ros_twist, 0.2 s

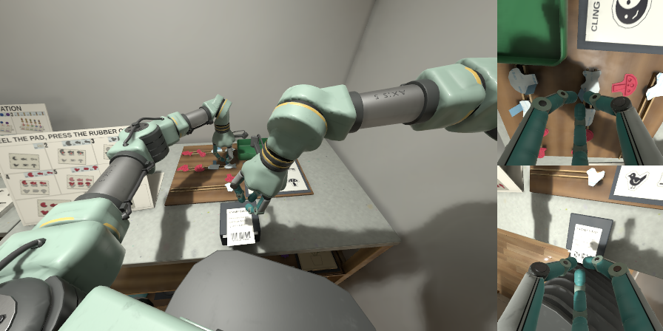R 339 94 199, -1 33 -94, 3 -94 -33, 11, tips 0 -14 146, 12 6 146, -12 6 146. L 635 288 50, 0 0 -100, -57 -82 0, 12, tips 0 14 146, 12 -7 146, -12 -7 147. Base. Camera 107 25 537, 71 21 -67, 28 -96 0

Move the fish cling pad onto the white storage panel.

right_twist: {linear: {x: 0.000, y: 0.000, z: 0.000}, angular: {x: 0.00, y: 0.00, z: 0.00}}
right_gripper: {position: 0.012}
right_thumb: {thumb_x: 0.000, thumb_y: 0.000, thumb_z: 0.000}
right_index: {index_x: 0.000, index_y: 0.000, index_z: 0.000}
right_middle: {middle_x: 0.000, middle_y: 0.000, middle_z: 0.000}
left_twist: {linear: {x: 0.001, y: 0.002, z: -0.032}, angular: {x: 0.00, y: 0.00, z: 0.00}}
left_gripper: {position: 0.012}
left_thumb: {thumb_x: 0.000, thumb_y: 0.000, thumb_z: 0.000}
left_index: {index_x: 0.000, index_y: 0.000, index_z: 0.000}
left_middle: {middle_x: 0.000, middle_y: 0.000, middle_z: 0.000}
cmd_vel: {linear: {x: 0.000, y: 0.000}, angular: {z: 0.00}}
